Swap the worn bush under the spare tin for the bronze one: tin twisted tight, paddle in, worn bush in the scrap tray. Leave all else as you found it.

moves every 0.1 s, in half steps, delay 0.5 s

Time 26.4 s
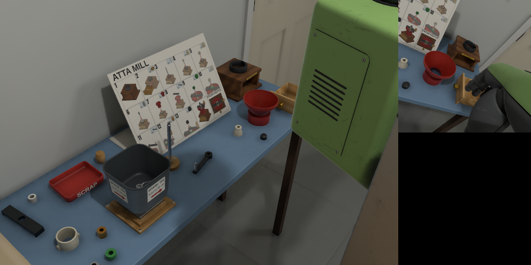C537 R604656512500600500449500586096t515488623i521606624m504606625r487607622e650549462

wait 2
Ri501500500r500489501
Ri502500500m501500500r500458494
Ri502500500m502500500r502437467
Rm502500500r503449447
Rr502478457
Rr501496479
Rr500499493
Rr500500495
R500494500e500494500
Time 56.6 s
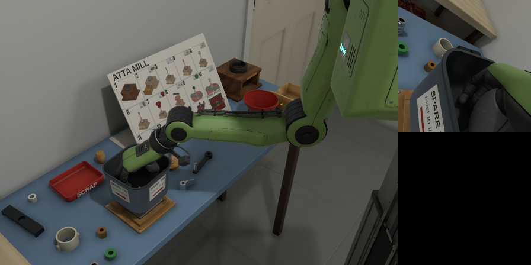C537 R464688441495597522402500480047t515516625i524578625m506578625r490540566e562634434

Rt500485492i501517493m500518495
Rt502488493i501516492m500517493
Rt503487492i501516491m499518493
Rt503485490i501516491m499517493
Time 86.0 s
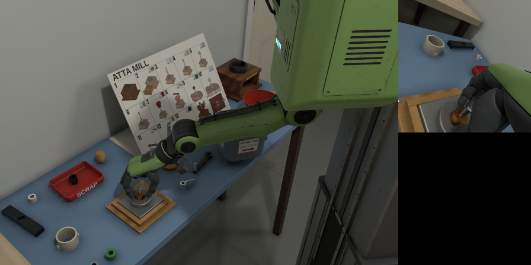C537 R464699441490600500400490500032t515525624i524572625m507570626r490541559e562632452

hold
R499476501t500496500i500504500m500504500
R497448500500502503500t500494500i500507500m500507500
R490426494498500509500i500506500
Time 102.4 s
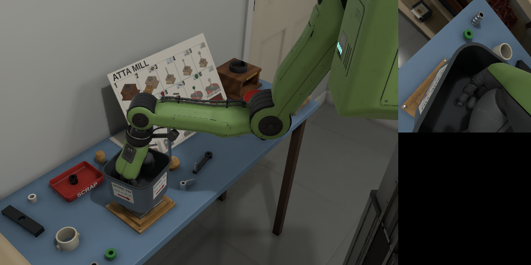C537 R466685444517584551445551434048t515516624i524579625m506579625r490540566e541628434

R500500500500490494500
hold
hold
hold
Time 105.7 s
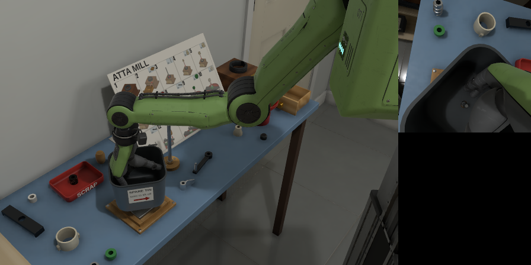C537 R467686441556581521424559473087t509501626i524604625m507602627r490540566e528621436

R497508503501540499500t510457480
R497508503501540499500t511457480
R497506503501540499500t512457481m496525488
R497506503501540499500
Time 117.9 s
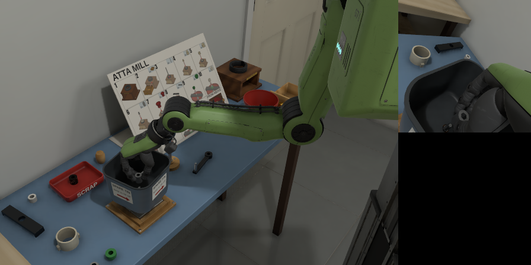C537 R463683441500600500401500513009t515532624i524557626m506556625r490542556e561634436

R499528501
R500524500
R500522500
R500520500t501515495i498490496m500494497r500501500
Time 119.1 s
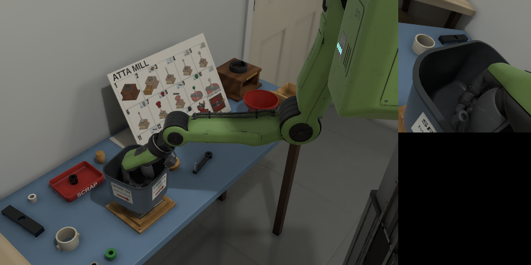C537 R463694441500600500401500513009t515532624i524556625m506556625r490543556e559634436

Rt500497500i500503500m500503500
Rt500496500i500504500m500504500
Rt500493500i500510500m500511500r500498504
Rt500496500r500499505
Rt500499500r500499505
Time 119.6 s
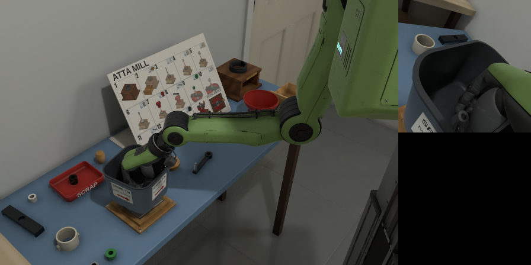C537 R463694441500600500401500513011t515531624i524557625m506556625r490543556e559634436

Rr500499505
Rr500499504
Rr500499504
hold
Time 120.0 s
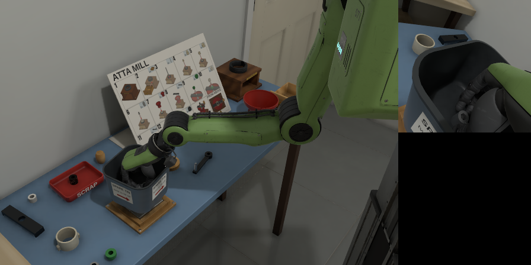C537 R463694441500600500401500513021t515526624i524563626m506562625r490543557e559634436

hold
R500478500
R500454500501500499500
R500428500
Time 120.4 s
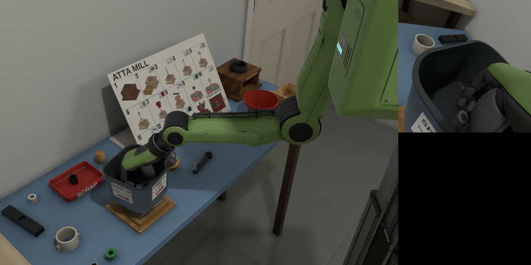C537 R463694441500600500401500513029t515525624i524569626m506569625r490541564e559634436

R503414500
R510412501500502506500
R520424505502502513500
R537448506504500522500
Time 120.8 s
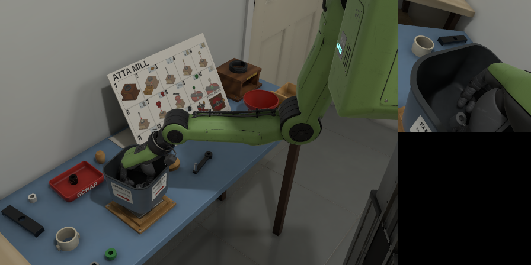C537 R462691441500600500401500513029t515525624i524569626m506569625r490541566e559634436

R551470506506498529500
R561478501505496534500
R564474498505496534500
R566466495503494535500
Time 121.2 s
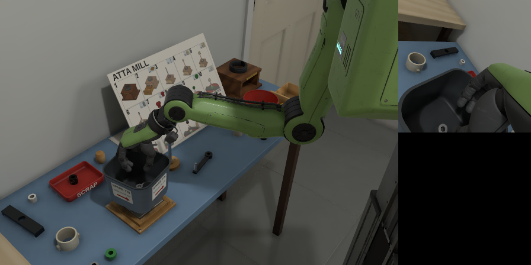C537 R464673442497600500401497513029t515525624i524569626m506569625r490541566e561634436

R567458490503494535500
R567450488502492534500
R564444485502492531500
R553452486500494524500
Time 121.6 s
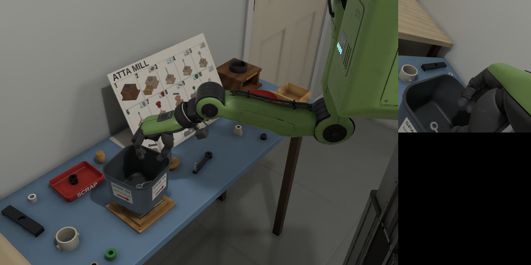C537 R474666443476597504404476511029t515525624i524569626m506569625r490541566e579635438

R538464488500496518500
R518482495
R504494498
R499500501500500500500
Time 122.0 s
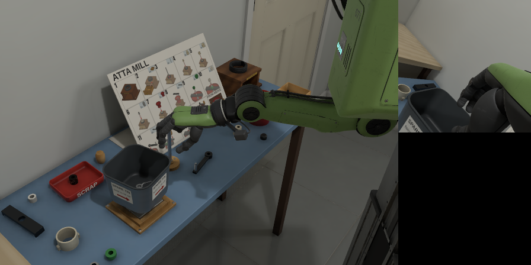C537 R487656441452588504412452506029t515525624i524569626m506569625r490541566e602630439

hold
hold
hold
hold
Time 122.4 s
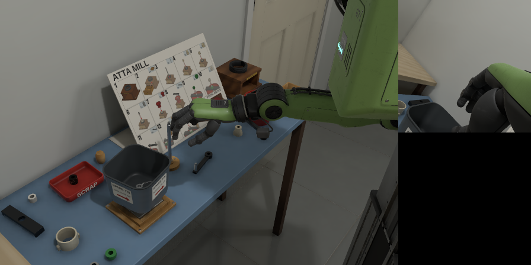C537 R494649438443582503418443503029t515525624i524569626m506569625r490541566e614625440

hold
hold
hold
hold
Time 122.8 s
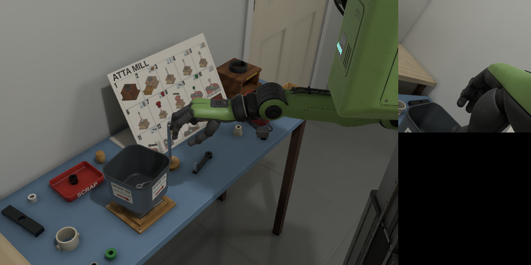C537 R493649439443582503418443503029t515525624i524569626m506569625r490541566e614625440

hold
hold
hold
hold
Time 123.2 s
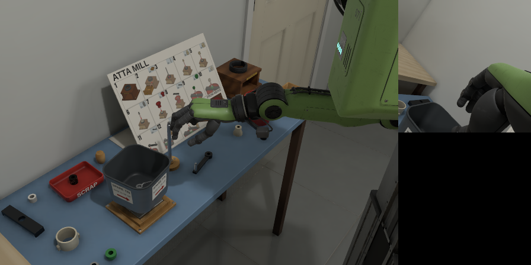C537 R493649439443582503418443503029t515525624i524569626m506569625r490541566e614625440

hold
hold
hold
hold
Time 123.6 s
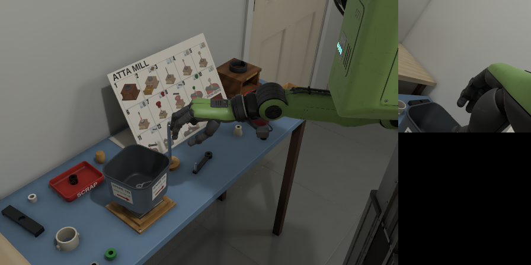C537 R493649439443582503418443503029t515525624i524569626m506569625r490541566e614625440

done
